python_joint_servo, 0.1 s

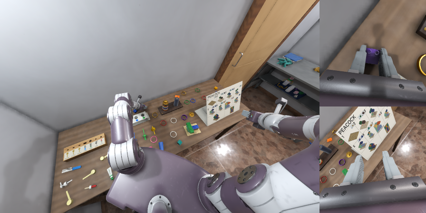R joints 30 5 7 129 96 21 62, 462 -324 419, 71 1 -70, 1 -100 0, 43. L joints 34 77 27 50 91 31 42, 572 394 24, 61 -21 -76, -34 -94 -1, 30. Torso joints 815. Base. Camera 12 26 902, 56 20 -80, 34 -94 0
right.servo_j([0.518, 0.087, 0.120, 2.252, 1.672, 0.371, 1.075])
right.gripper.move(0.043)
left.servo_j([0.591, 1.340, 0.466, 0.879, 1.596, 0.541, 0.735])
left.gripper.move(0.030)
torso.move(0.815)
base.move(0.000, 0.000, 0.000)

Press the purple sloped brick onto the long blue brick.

right.servo_j([0.519, 0.087, 0.121, 2.252, 1.673, 0.372, 1.073])
left.servo_j([0.590, 1.305, 0.482, 0.902, 1.602, 0.540, 0.728])
left.gripper.move(0.020)
